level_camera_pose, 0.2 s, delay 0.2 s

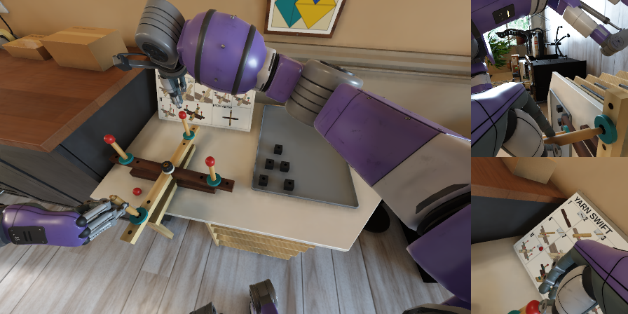R -171 291 429, 0 100 0, -32 0 95, 6, tips 15 37 124, 24 58 125, 6 57 125, -10 40 66. L -250 342 134, 38 55 74, -90 2 44, 2, tips 15 -34 124, 16 -58 125, 6 -44 63, -10 -42 56. Base. Head -18 53. Camera 500, 0 79 61, 100 0 0
R457573357500600500468500595006t500500500i500500500m500500500r500500500 L437585284538555574410502544002t500500500i500500500m500500500r500500500 B500500500 E500500

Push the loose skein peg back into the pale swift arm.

Rm500500501 L438588284538555574410502544000t502492498i501508498m500499499r500499500
